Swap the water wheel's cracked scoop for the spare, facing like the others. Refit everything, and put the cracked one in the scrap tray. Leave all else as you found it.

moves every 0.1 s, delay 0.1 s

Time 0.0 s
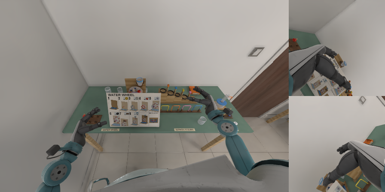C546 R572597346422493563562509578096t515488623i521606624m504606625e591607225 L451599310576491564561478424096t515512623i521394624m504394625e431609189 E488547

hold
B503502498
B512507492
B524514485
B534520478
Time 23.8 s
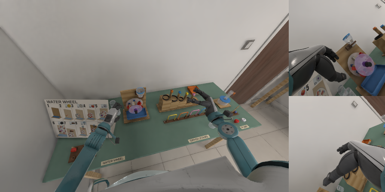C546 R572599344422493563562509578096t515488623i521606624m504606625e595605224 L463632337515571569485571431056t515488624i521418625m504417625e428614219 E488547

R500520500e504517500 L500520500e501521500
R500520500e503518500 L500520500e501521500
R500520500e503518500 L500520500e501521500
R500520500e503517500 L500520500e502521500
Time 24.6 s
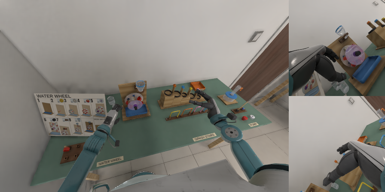C546 R573598341422493563562509578096t515488623i521606624m504606625e598602220 L464630334515571569485570431056t515488624i521418625m504417625e430615215 E488547

hold
hold
hold
hold
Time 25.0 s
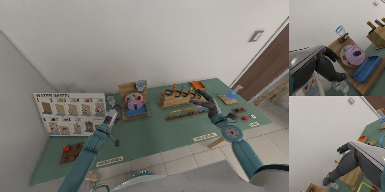C546 R573597341422493563562509578096t515488623i521606624m504606625e598602220 L464630334515571569485571431056t515488624i521418625m504417625e430615215 E488547

Lt500504501i499495501m500507498
Lt500512501i497487501m501526485
Lt500519499i495481499m501535466
Lt500518498i495484498m502526460
Lt501512498i497491498m501512467
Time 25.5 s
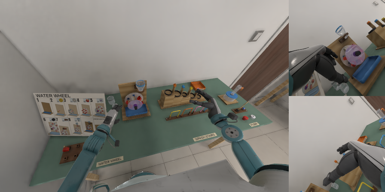C546 R573597341422493563562509578096t515488623i521606624m504606625e598602220 L464630334515571569485571431061t515500625i518404626m505444608e430615215 E488547

Li499497499
Lm500501493
hold
hold
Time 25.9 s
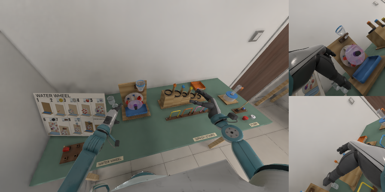C546 R573597341422493563562509578096t515488623i521606624m504606625e598602220 L464630334515571569485571431071t516512623i516395624m506456575e430615215 E488547

Ri499500500m500490500
Ri497500500m500466493
Ri495500500m501446471
Ri495500500m502452457
Rm502475463
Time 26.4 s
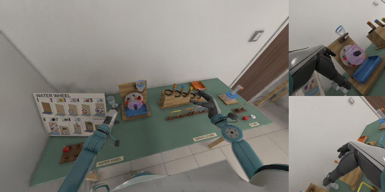C546 R573597341422493563562509578084t515488623i518605624m504569615e598602220 L464630334515571569485571431071t516512623i516395624m506456575e430615215 E488547

hold
Rm500498493
Rm500499494
Rm500500496
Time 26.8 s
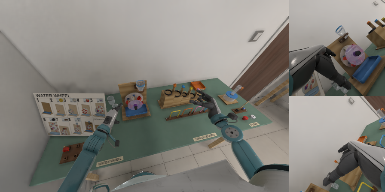C546 R573597341422493563562509578072t515488623i515605624m506544579e598602220 L464630334515571569485571431071t516512623i516395624m506456575e430615215 E488547

hold
hold
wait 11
L503502500503502501500t500497501i500503501
L507504500506505503500t500491501i500509501
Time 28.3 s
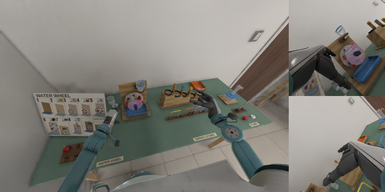C546 R573597341422493563562509578072t515488623i515605624m506544575e598602220 L464630334515571569485571431071t516512623i516395624m506456575e430615215 E488547

L510505501508508504500t500489501i500511501
L512506502509510505500t499488500i499512500
L512506503509511506500t499489500i499513500
L511505504509513507500t500489500i500506500
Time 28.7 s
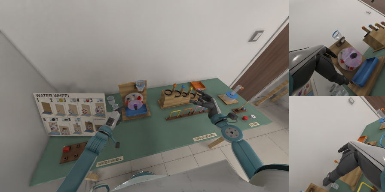C546 R573597341422493563562509578072t515488623i515605624m506544575e598602220 L468632334519564575474577441053t516500625i515407625m506456575e427614217 E488547

L510502506508514507500t500494500i500506500
L510501507506514508500t500496500
L511500507505514508500t500493500i500509500m500501499
L511499507505514509500t500499500i500501500
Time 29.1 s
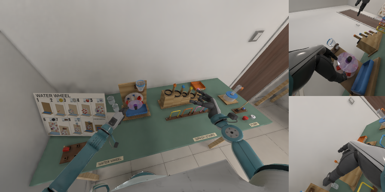C546 R573597341422493563562509578072t515488623i515605624m506544575e598602220 L473633337527557577455579458039t515490625i515416625m506456575e418610227 E488547

L512498506504514509500t501492499i501508499
L514497506503514509500t500502500i500497500
L514496505502513509500
L513496504501511508500
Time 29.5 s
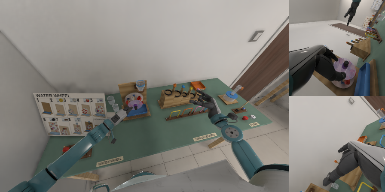C546 R573597341422493563562509578072t515488623i515605624m506544575e598602220 L479632339535556575437574474030t516485624i515423625m506457574e410604240 E488547

L510497503500508506500
L507498502500505504500
hold
L501499500
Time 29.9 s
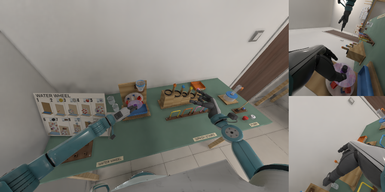C546 R573597341422493563562509578072t515488623i515605624m506544575e598602220 L483631341539559571428567483036t515489625i515418625m506457574e406598249 E488547

hold
hold
hold
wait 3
L503504505t500495500i500505500
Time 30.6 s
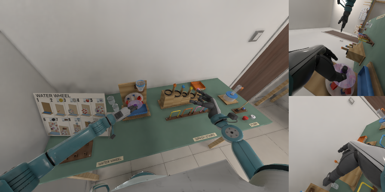C546 R573597341422493563562509578072t515488623i515605624m506544575e598602220 L484630341539559571428567484036t515489625i515418625m506457574e406597249 E488547

L505508510
L506510513t500495500i500505500
L507509513t500496500i500505500
L506508511t500496500i500505500
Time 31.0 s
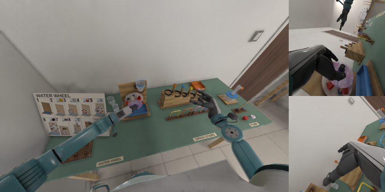C546 R573597341422493563562509578072t515488623i515605624m506544575e598602220 L486634345539559571428567484029t515484625i515423625m506457574e410598252 E488547

L505508510t500496500i500505500
L503505506t500496500i500505500
Lt500496500i500505500
Lt500495500i500505500
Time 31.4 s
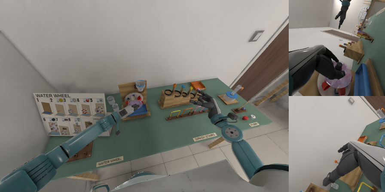C546 R573597341422493563562509578072t515488623i515605624m506544575e598602220 L488636348539559571428567484021t515479625i515429625m506457574e415599255 E488547

Lt500495500i500505500
Lt500495500i500505500
Lt500495500i500505500
Lt500495500i500505500
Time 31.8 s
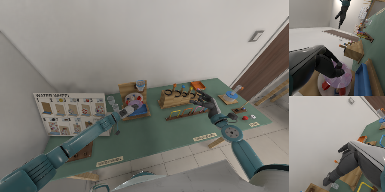C546 R573597341422493563562509578072t515488623i515605624m506544575e598602220 L488636348539559571428567484012t516473625i515435626m506457574e415599255 E488547

Lt499495500i500506500
Lt500495500i500501500
Lt500497500
Lt501484495i503518494m500499499
Lt503469486i506533484m500500497
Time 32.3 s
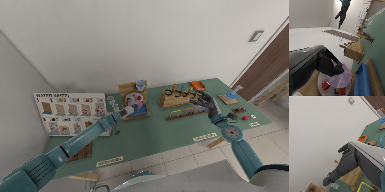C546 R573597341422493563562509578072t515488623i515605624m506544575e598602220 L488636348539559571428567484006t515468625i515437626m506457574e415599255 E488547

Lt506459477i509543474
Lt505460478m500500497
Lm500500497
Lm500500497
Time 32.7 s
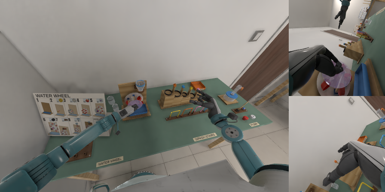C546 R573597341422493563562509578072t515488623i515605624m506544575e598602220 L488637348539559571428567483002t516465624i516440625m506456570e415599255 E488547

Lm500500497
hold
Lm500500497
hold
Lt502477490i504525489m500500499
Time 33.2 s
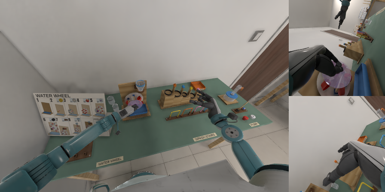C546 R573597341422493563562509578072t515488623i515605624m506544575e598602220 L488637348539559571428567484002t516465624i516440625m506456566e416599255 E488547

L498497498t500498499i500503499m500500501
Lt500501500i499499500m500500502
Li499499500
L499499500t500501500i500499500
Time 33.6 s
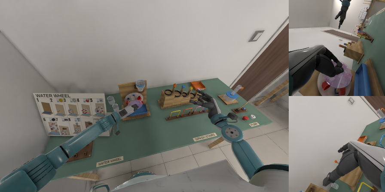C546 R573597341422493563562509578072t515488623i515605624m506544575e598602220 L488636348539559571428567483007t516468624i516437626m506456567e415599255 E488547

Li500499499
Lt499506499i499495499m500500502
Lt499507499i499494499m500500505
Lt499505500i499496500m500500505
Lt500501500i500501500m500501503
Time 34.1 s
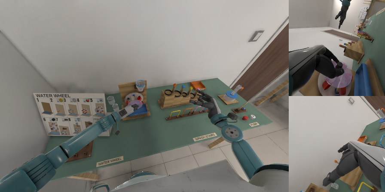C546 R573597341422493563562509578072t515488623i515605624m506544575e598602220 L487636348539559571428567484014t516473624i515432625m506456569e415599255 E488547

Lt500499501i500500501m500500503
Lt500496500i500504500
Lt500496500i500505500
Lt500496500i500506500
Lt500496500i500505500
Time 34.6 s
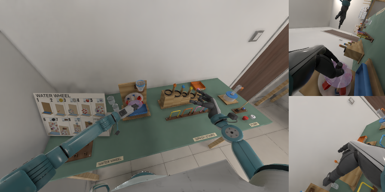C546 R573597341422493563562509578072t515488623i515605624m506544575e598602220 L487636348539559571428567484013t515473624i515433625m506457574e415599255 E488547

Li500505500
Lt500497500i500500499
Lt500495499i501508498
Lt502479492i504523491m500500497
Lt504465483i507537481
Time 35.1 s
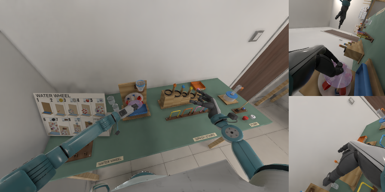C546 R573597341422493563562509578072t515488623i515605624m506544575e598602220 L487636348539559571428567484006t515468624i515437625m506456574e415599255 E488547

Lt506461479i509541476m500500497
Lt506462479m500500497
Lm500500497
Lt507463480m500500497
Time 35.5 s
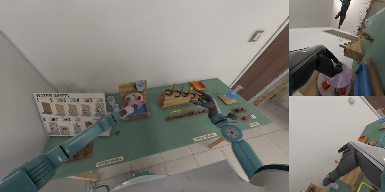C546 R573597341422493563562509578072t515488623i515605624m506544575e598602220 L487636348539559571428567483003t514465623i516438625m506456570e415598255 E488547

Li509541475m500500497
hold
Lm500500497
L500499499
L500498499m500500497
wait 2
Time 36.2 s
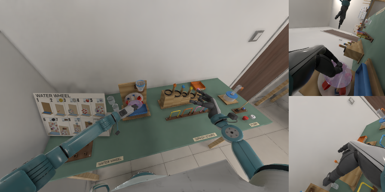C546 R573597341422493563562509578072t515488623i515605624m506544575e598602220 L487636348538560571427567483003t514465623i516439625m507456564e415598255 E488547

Li509541476m500499499
L500499499
L501499497
L502500494t507464481i508538478
L503501491i508538478
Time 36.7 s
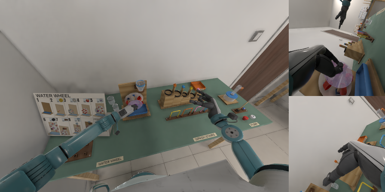C546 R573597341422493563562509578072t515488623i515605624m506544575e598602220 L487635348539559571428567484002t515465623i516441625m507455563e415598255 E488547

L503503490t508462479i508537478
L504504490
L506506490t507470484i507530481
L506506490t507472485i506529482
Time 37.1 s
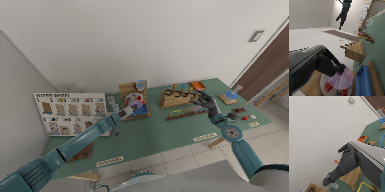C546 R573597341422493563562509578072t515488623i515605624m506544575e598602220 L487634345538558572428568484000t512458621i517448623m507455563e413599252 E488547

Lt508471484i507530481
hold
hold
Lt510480489i503514492
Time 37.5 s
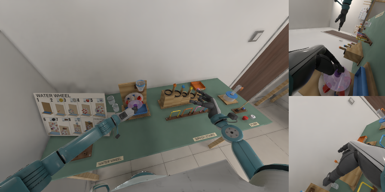C546 R573597341422493563562509578072t515488623i515605624m506544575e598602220 L489635343539559571428567484000t510447617i520464615m507455563e413600251 E488547

L499501500t505514508i496479511m500501512
Lt505512508i496483510
Li498488507
Lt507509505
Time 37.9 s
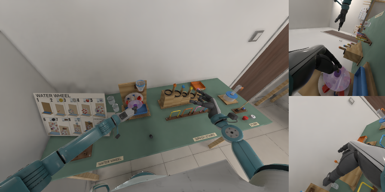C546 R573597341422493563562509578072t515488623i515605624m506544575e598602220 L489636343539559571428567484000t508450620i518457621m507456573e413600251 E488547

Lt508506503i499494503
Lt508504502i499496502m500500497
Lt507504502
Li500497502m500500497
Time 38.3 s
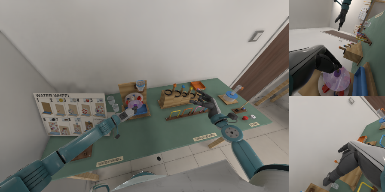C546 R573597341422493563562509578072t515488623i515605624m506544575e598602220 L489636343539559571428567484000t508451621i518456623m507456573e413600251 E488547

Lt506506503i500493503
Lm500500501
Lt506502501i501496502m500501500
Lt505502501m500500498
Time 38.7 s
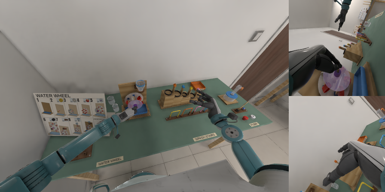C546 R573597341422493563562509578072t515488623i515605624m506544575e598602220 L489636343539559571428567484000t508452621i519456623m507456572e413600251 E488547

hold
Lt504506502i500493502m500500499
Lm500500502
Lt503506502i500494502m500500503
Lt503504501i501494502
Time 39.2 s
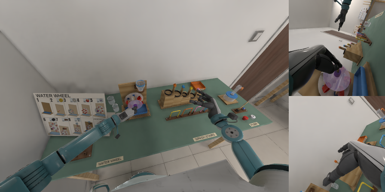C546 R573597341422493563562509578072t515488623i515605624m506544575e598602220 L489636343539559571428567484000t509452621i519455624m507456570e413600251 E488547

hold
Li501495502
Lt503503501
Lt503502501i501496502m500500499
Lm500500498
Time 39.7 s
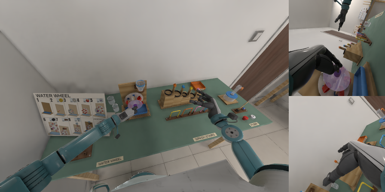C546 R573597341422493563562509578072t515488623i515605624m506544575e598602220 L489636343539559571428567484000t509453621i520455624m507456573e413600251 E488547

Lt502502501i501497501m500500498
Lm500500498
Lm500500498
Lm500500498
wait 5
Li501497501
hold
hold
hold
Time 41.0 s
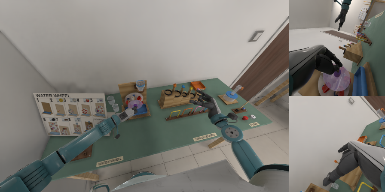C546 R573597341422493563562509578072t515488623i515605624m506544575e598602220 L489636343539559571428567484000t510453621i522453624m507456569e413600251 E488547

hold
Li500498501
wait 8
Li500499500
hold
hold
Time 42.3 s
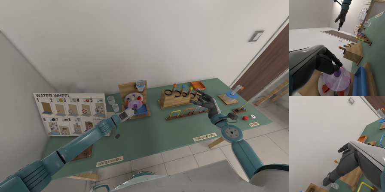C546 R573597341422493563562509578072t515488623i515605624m506544575e598602220 L489636343539559571428567484000t510453621i521453625m507456569e413600251 E488547

hold
hold
hold
hold
hold
hold
Lt502501501
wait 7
E490507
E465523
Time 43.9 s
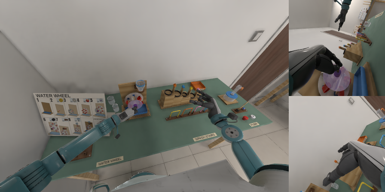C547 R573597341422493563562509578072t515488623i515605624m506544575e598602220 L488636343539559571428567483000t510453621i521452624m507456569e413600251 E488547

E432544
E406561
E398567
E410559
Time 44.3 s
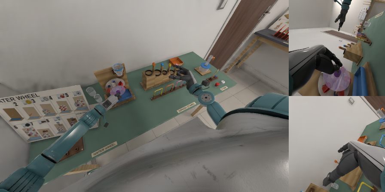C558 R537593359407493537536509593072t515488623i515605624m506544575e597599251 L456632336516559579436567463000t510453621i521452624m507456569e411596226 E470558

E440540
hold
hold
hold
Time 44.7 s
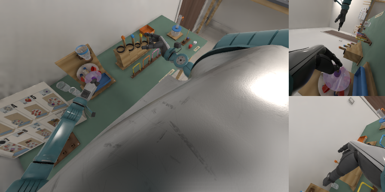C568 R503590366401493512511509599072t515488623i515605624m506544575e589596277 L430629323495559581447567448000t510453621i521452624m507456569e415593205 E455568

hold
hold
hold
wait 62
R502504499499500496500
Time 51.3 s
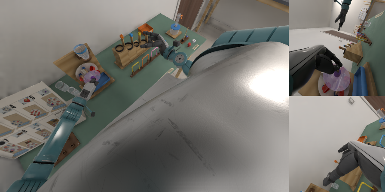C568 R502590366401493511511509599072t515488623i515605624m506544575e588596278 L430629323495559580448567447000t510453621i521452624m507456569e415593205 E455568

R505508497499501492500e501499493
R505507498499502493500e499500492
R503504499e499501496
Re500501499
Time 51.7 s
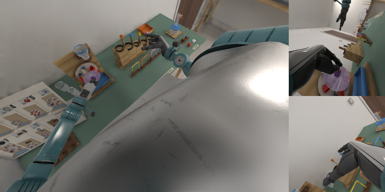C568 R504593366401501513513510599072t515488623i515605624m506544575e588596276 L430629323495559581448567447000t510453621i521452624m507456569e415593205 E455568

hold
hold
hold
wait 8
R503503499499500497500 L504498494
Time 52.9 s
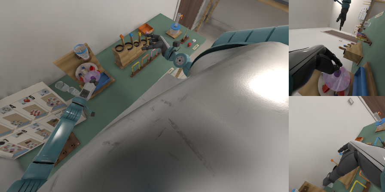C568 R504593366401502513513510599072t515488623i515605624m506544575e588596275 L430629323495559580448567447000t510453621i521452624m507456569e415593205 E455568

R506507497498500492500 L508496488t502506502i500496502
R509511495496501488500 L509496484t501521503i499484504m500500503
R512514495495501485500 L509496484t501533502i499470503m500500505
R515517495494501484500 L508495486t502530500i499470500m500500505
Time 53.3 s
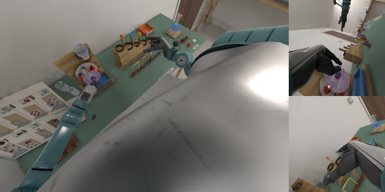C568 R507597364402515513515512598072t515488623i515605624m506544575e586597272 L433627318495559580448567447001t511466624i521442627m507456570e415594200 E455568

R516518495494501483500 L507496488i499480498
R516518494494501482500 L505498493t502508500i498491499
R516517493493501482500 Li497498499
R518518493493500483500 Li496500499
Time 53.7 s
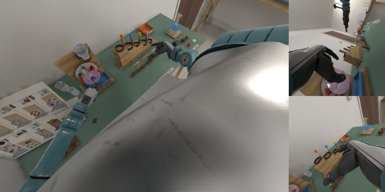C568 R514606362410541512520516597072t515488623i515605624m506544575e586596269 L435626314495559580448567447038t513489623i519417627m507456574e415594195 E455568

R519519493493499483500 Lt501499500
R520518491492499483500
R523519490491499483500
R526520489490498484500 Lt501500501i499500500
